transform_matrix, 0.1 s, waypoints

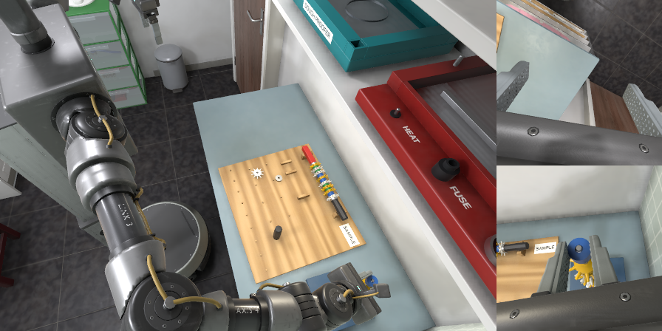R 473 -785 307, 80 -11 -59, -13 -99 0, 24. L 349 190 493, 0 0 -100, 0 100 0, 110. Base. Camera 144 -731 1017, 30 46 -83, 84 -54 1
right matrix: 0.580 -0.133 0.804 0.473 -0.080 -0.991 -0.107 -0.785 0.811 -0.002 -0.586 0.307; gripper: 0.024
left matrix: -1.000 -0.001 -0.001 0.349 -0.001 1.000 0.000 0.190 0.001 0.000 -1.000 0.493; gripper: 0.110
base: 0.000 0.000 0.000

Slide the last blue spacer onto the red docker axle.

right matrix: 0.633 -0.133 0.763 0.476 -0.083 -0.991 -0.104 -0.787 0.770 0.002 -0.638 0.288; gripper: 0.000
left matrix: -1.000 -0.001 -0.001 0.350 -0.001 1.000 0.000 0.190 0.001 0.000 -1.000 0.492
base: 0.000 0.000 -0.001
